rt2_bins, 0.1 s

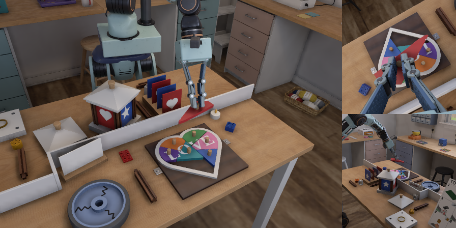R 651 121 184, 50 -2 -86, -2 -100 1, 12. Base. Camera 1282 -181 674, -74 26 -62, 30 95 4

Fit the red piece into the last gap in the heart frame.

0 138 126 127 128 128 114 255 128 128 128
